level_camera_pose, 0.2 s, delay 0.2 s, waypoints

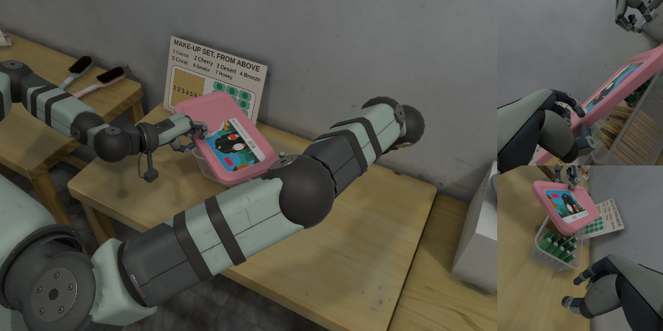R 189 649 633, 1 100 1, -55 0 83, 13, tips 13 21 105, 13 57 106, 5 37 62, -8 34 55. L -118 665 737, 49 80 36, -64 60 -48, 7, tips 14 -25 90, 18 -52 93, 5 -38 54, -8 -36 47. Base. Camera 795, -1 71 70, 100 1 0
R547662408501600501445500583013t500500500i500500500m500500500r500500500 L471666434549580536436560452007t500500500i500500500m500500500r500500500 B500500500

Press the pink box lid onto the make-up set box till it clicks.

Rm500500499 L485667427538579548451561438000t501489496i499514491
